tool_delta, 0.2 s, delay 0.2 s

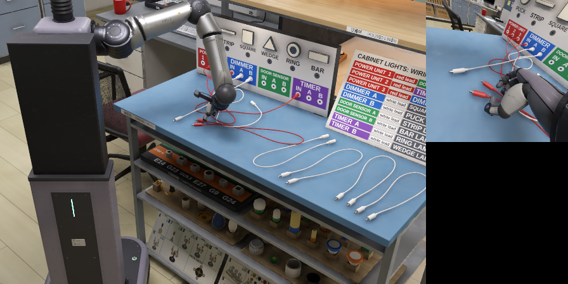R -19 906 1651, -44 89 9, 20 0 98, 12, tips 14 22 90, 14 57 92, 6 36 62, -8 34 56. Base. Camera 1796, 1 52 85, 100 -1 0

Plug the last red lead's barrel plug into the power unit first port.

R505500542502500496500t500500500i500500500m500500500r500500500 B500500500
